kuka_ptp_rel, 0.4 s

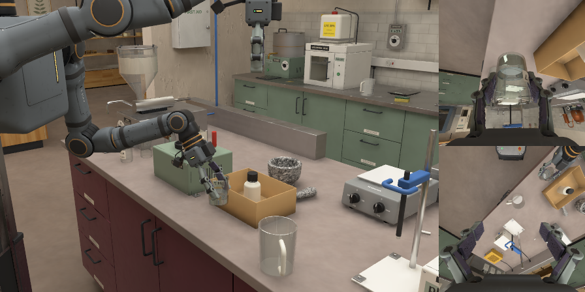R joints 102 -23 14 5 -115 25, 615 26 1427, 0 0 -100, 0 100 0, 106. L joints -6 13 115 21 -77 -14, 503 219 1051, 51 -18 -84, 34 94 0, 60. Torso joints 940. Camera 652 -888 1550, -13 94 -31, 99 13 -1

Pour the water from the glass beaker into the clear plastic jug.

R: PTP_REL {A1 -0.48, A2 -0.03, A3 0.89, A4 -0.18, A5 -0.44, A6 0.03}
L: PTP_REL {A1 8.79, A2 -6.20, A3 -7.33, A4 2.90, A5 -6.45, A6 -17.12}
L: GRIP(52.0)
